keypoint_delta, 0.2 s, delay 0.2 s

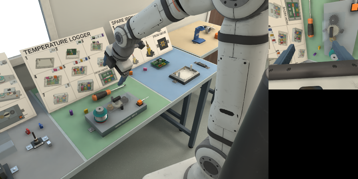R -93 442 696, -31 87 37, 59 49 -65, 96. Camera 644, -1 60 80, 100 1 0

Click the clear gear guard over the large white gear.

R500496499490490511505508495
